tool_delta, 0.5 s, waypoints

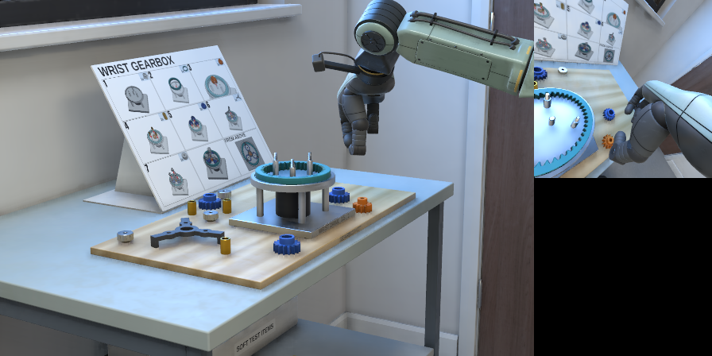R 146 333 1531, -2 100 1, -6 -1 100, 25, tips 22 25 128, 22 87 130, 8 53 89, -13 49 79. Camera 451, 0 24 97, 100 2 0

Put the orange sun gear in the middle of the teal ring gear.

R478497564497497551502t500499500i499501501m500500501r500500501
